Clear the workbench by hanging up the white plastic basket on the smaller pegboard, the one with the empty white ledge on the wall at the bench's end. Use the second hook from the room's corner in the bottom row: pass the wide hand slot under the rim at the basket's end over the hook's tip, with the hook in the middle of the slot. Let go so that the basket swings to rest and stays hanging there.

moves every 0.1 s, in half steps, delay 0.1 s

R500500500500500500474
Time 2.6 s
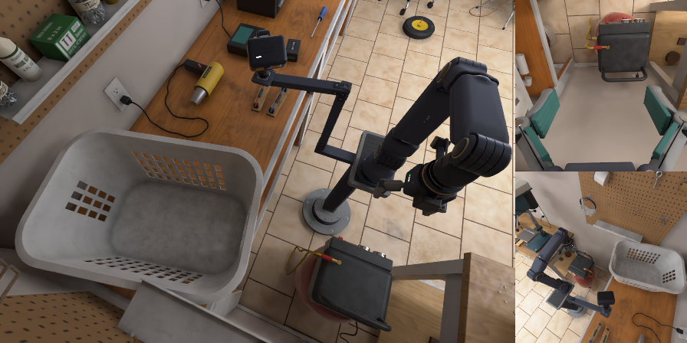C566 R577638290500600500592500462096e609607352

R492488518496508505500
R480470547493522513500
R467456570487532518500
R453452582484540520500
R442454586482544521500
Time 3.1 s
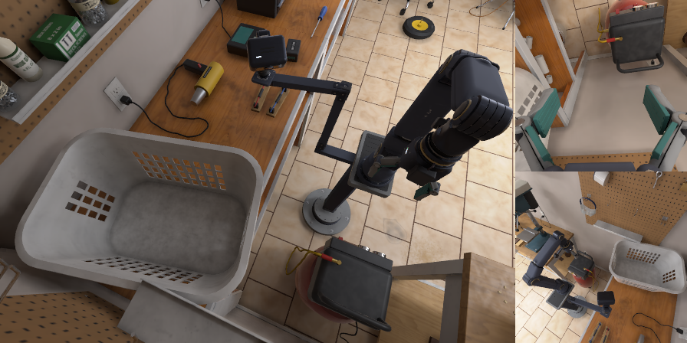C566 R571631301490599493584505445092e613608359

R429460584481546519500
R418468576480544518500
R408478570478542514500
R400486563477542512500
R393494555478540510500
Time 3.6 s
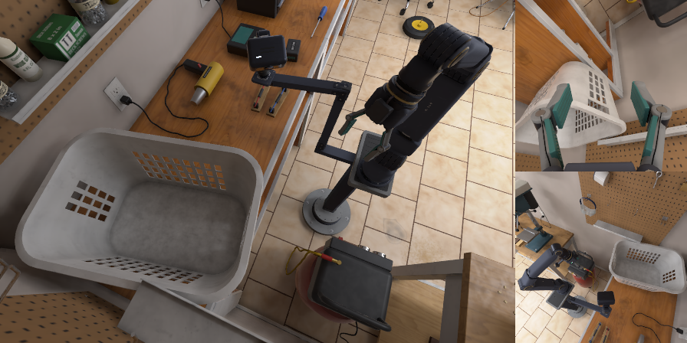C566 R550622322470594481553500416070e619610366

R390502545479538507500
R387510538480536504500
R386514534480534501500
R385518528480530501500
R384524521480528501500
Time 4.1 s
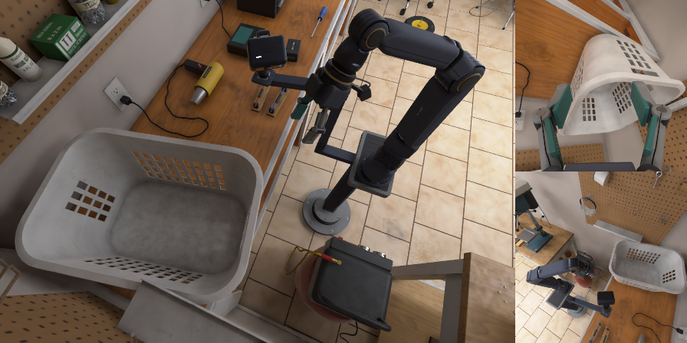C566 R523623332461589475525485404070e610607356

R382526518482528501500
R382530513484528500500
R383532511486526499500
R384534508485524497500
R385538505485522497500
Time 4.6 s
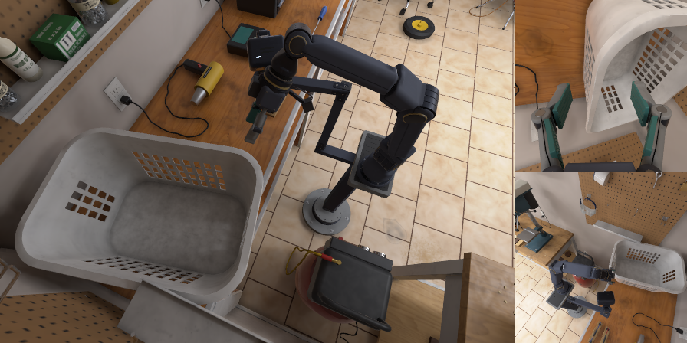C566 R488631337456585472498467406070e584610337

R397536503485518497500
R413530499487516498500
R441522500493510499500
R472512499
hold
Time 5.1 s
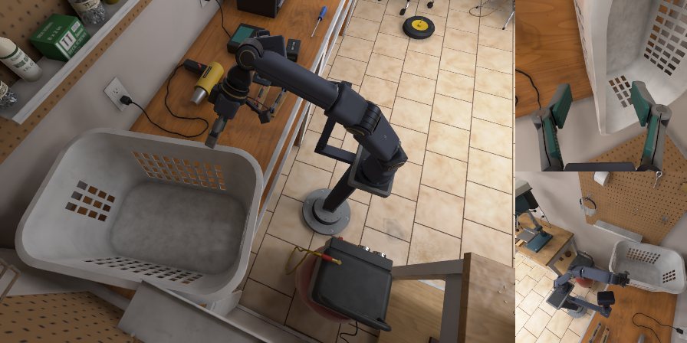C566 R467638337455584469484459410070e558623338

R498500496498500501500
hold
hold
R498510496499500498500
R494524492499498494500
R489536488500496491500
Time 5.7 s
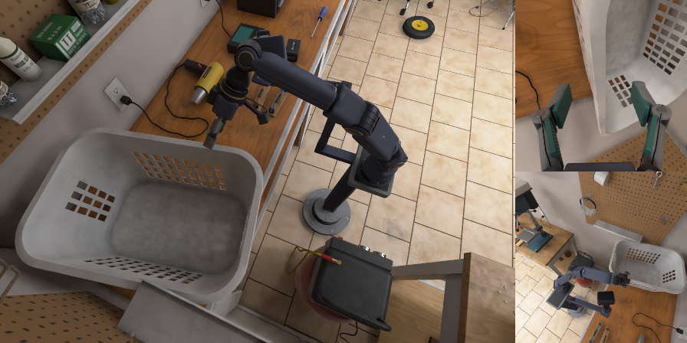C566 R466639337455583469484458411070e557623338

R485544485499496489500
R485546485497496490500
R485548485497494490476
R485546485498494488500
R485546485498496488500
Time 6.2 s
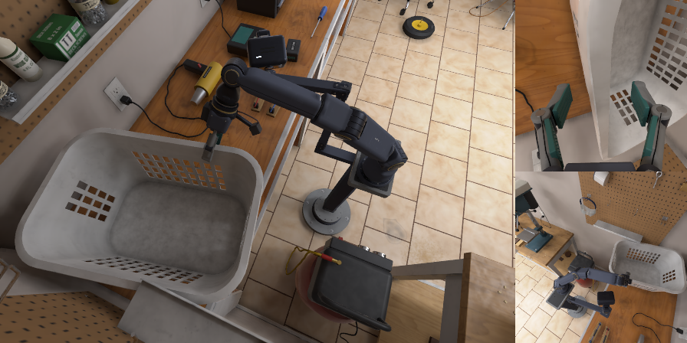C566 R463651333464587465483458411070e551629338

R486542487497496490500
R488534491498496492500
R494522492
hold
R500500500
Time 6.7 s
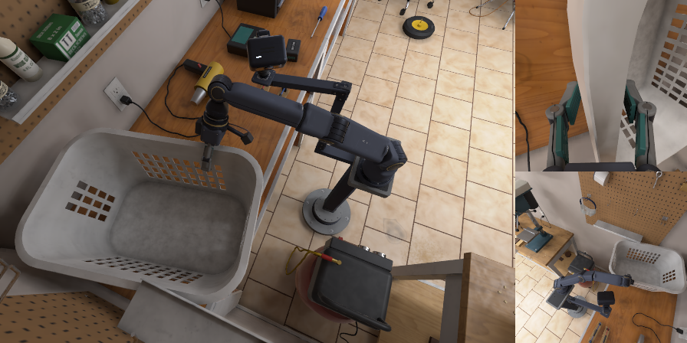C566 R459661330473589463483458411050e544636339

R499500503500500500460
R500500500500500500460
R500500500500500500460
hold
R500500500500500500460
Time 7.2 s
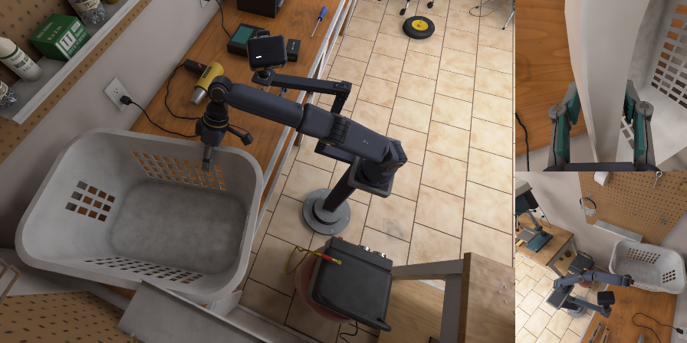C566 R459661330473589463483458411046e544636339

R500500500500500500463
hold
hold
hold
hold
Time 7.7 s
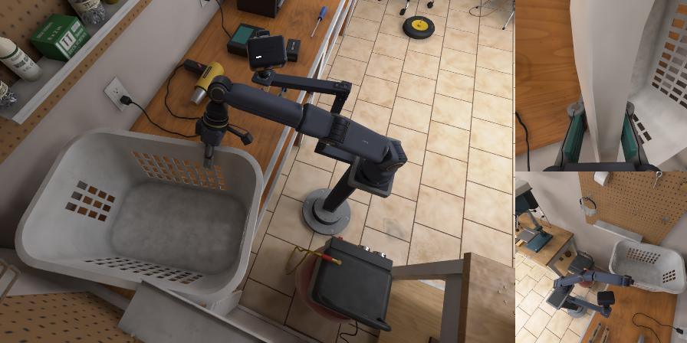C566 R459661330474589464483459411015e544636339

R499498498
hold
hold
hold
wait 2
R495496498
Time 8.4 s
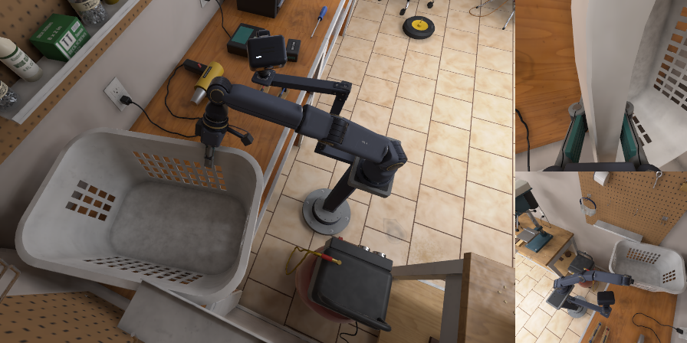C566 R460661330474590466483461409013e543637339

hold
hold
R502494499
R515492499490504503500
R530492497487508505500
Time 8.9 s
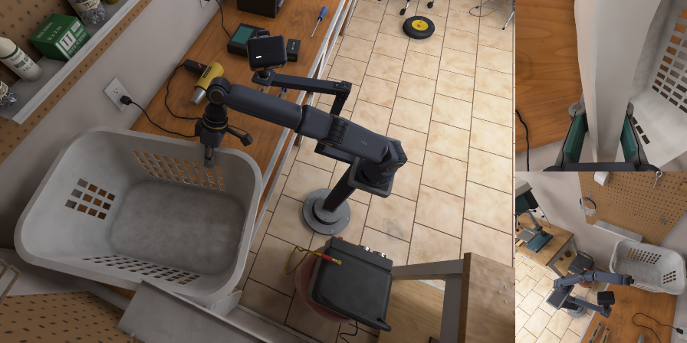C566 R460661329474590465483461410013e543637339

R545490494486510508500
R551488493486510508500
R551488493485508510500
R550488496488508511500
R552488495490508510500
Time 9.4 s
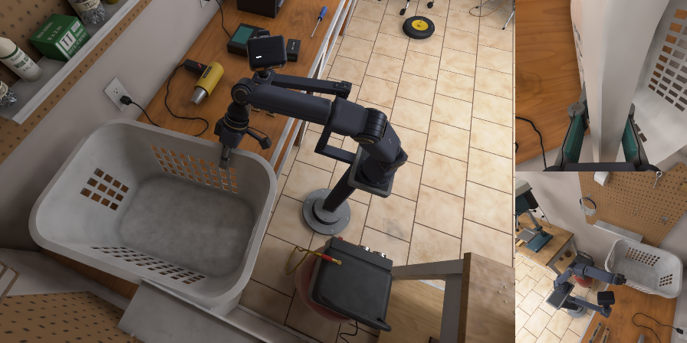C566 R472661328469588463476455414014e560622331

R552490495490510510500e575460500
R552488499490510507500
R552490499492512506500
R552492499491512509500
R552492499490512507500
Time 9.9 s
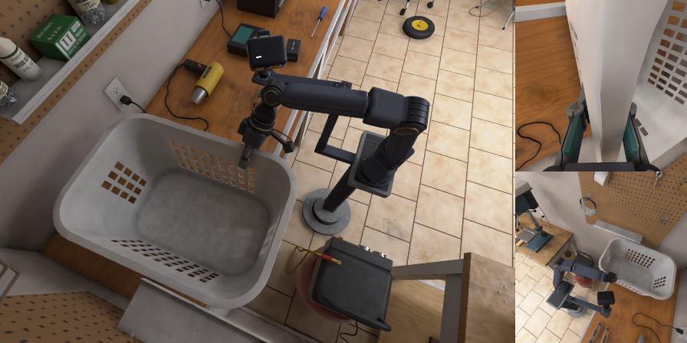C566 R487660328464587467467455417016e579613331

R544482501490512507500
R532474501490510507500
R519458501
R507446501494502510500
R500446500
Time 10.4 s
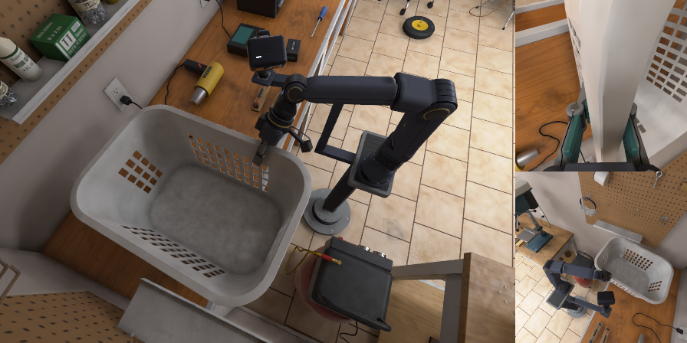C566 R496654328462587469459454421017e592608338

R496456500
R496470500
hold
hold
R497494499491498514500
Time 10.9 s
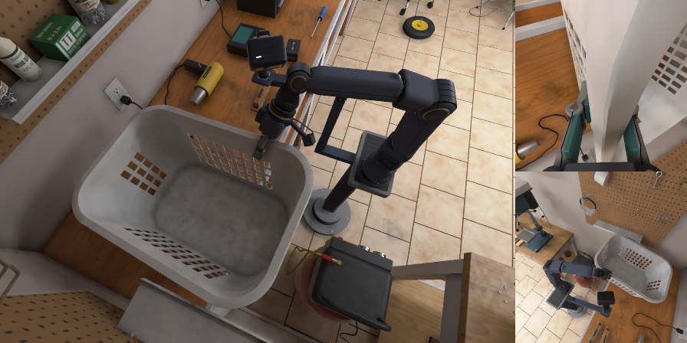C566 R496647328462587470459455421018e592608338

R497494499490498515500
R500492500489498513500
R500492500491498512500
R500492500491500512500
hold
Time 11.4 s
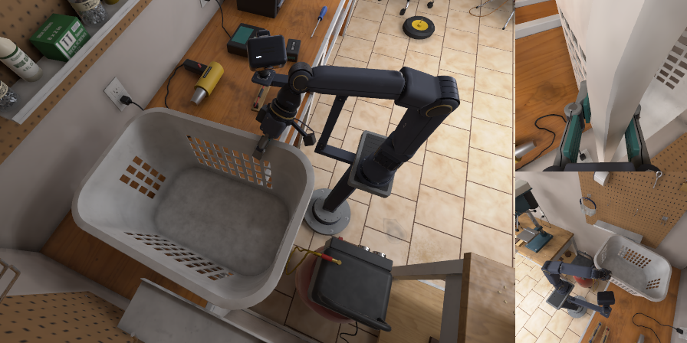C566 R496647328459585467461452422020e593608340

hold
R485488510491508509500
R471480522493518508500
R462478527493526508500
R460478526493530508500
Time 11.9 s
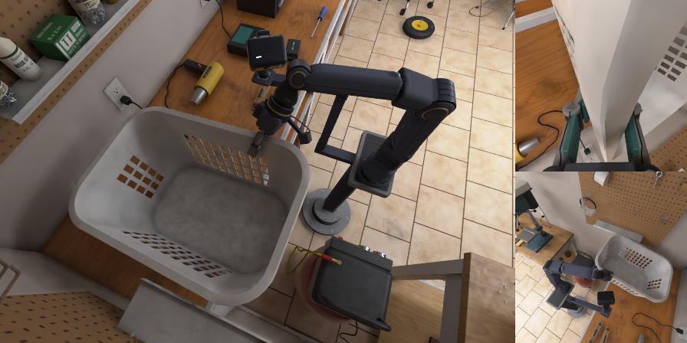C566 R492645331456584470456450426023e592608338

R460486519502530499500
R462484514502532499500
R465486503498532505500
R469486496498530508500
R471488488497530506500
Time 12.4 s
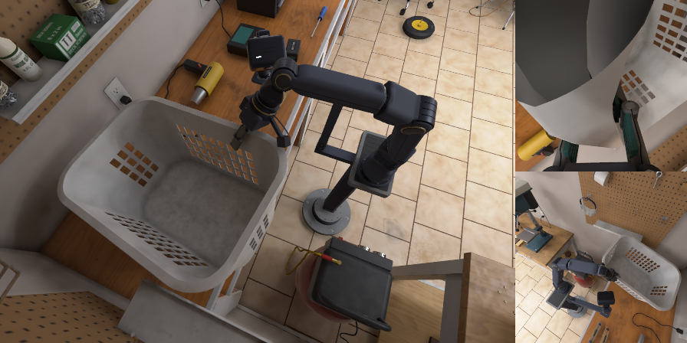C566 R483642334452586483437453438022e582612331

R473490483497530506500
R474492477498530508500
R476492472498530508500
R480492467498530508500
R484494461499530507500
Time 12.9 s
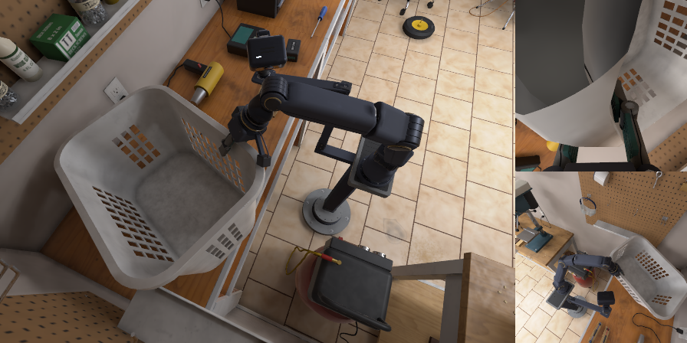C566 R476641328450587498421454459022e575616323

R486494457499530507500
R490496456499530507500
R496498450499530507500
R498502446499532507500
R503504442499530507500
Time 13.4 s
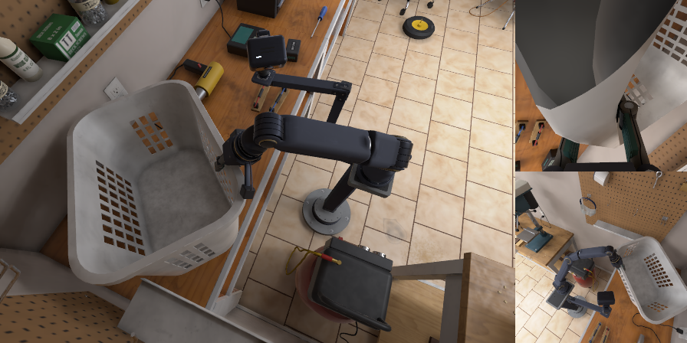C566 R474642315452587513413454481020e570622314

R506508440498530508500
R511510435498530508500
R513512436498530505500
R514516445498526505500
R509522454499520507500
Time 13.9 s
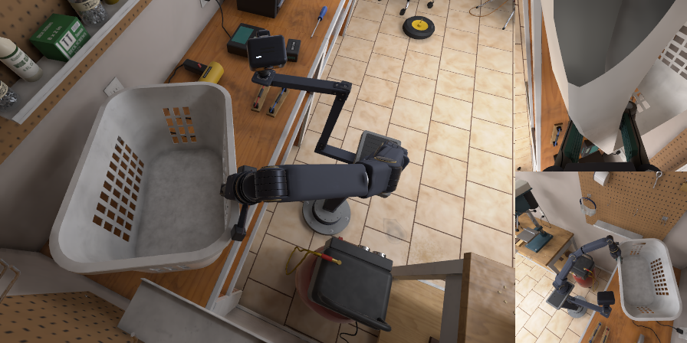C566 R477646299456586526412454504015e566631304

R506528469500510504500e516516466
R502534487
R499536498497500504500
R497536499497500504500
R499534498498500501500
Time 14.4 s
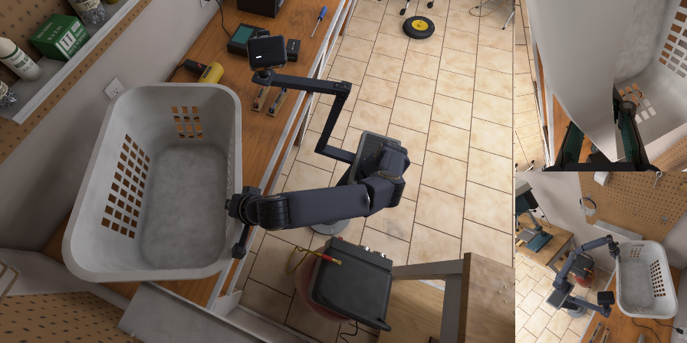C566 R479655293457585530412453508013e568635297

R500530500
R500520500497498499500
hold
hold
hold
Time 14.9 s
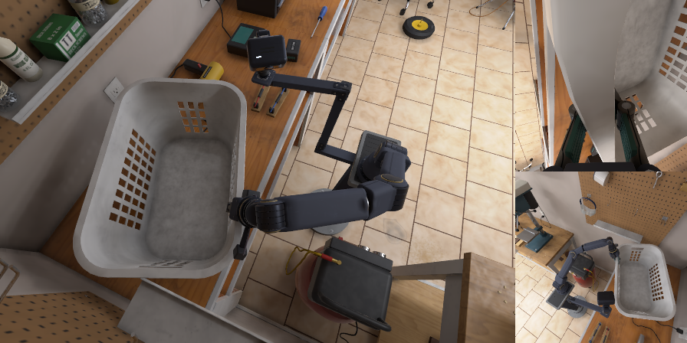C566 R479660294459586531411456506013e570635295

R495496498496504502500
R489494501497506499500
R486494503498506496500
R484494504499506498500
R485494506500506500500
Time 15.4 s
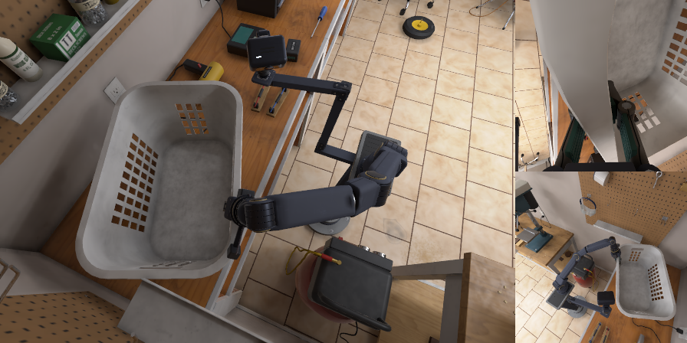C566 R478660294465588531408461509013e563638298

R487498505502504499540
hold
hold
hold
hold
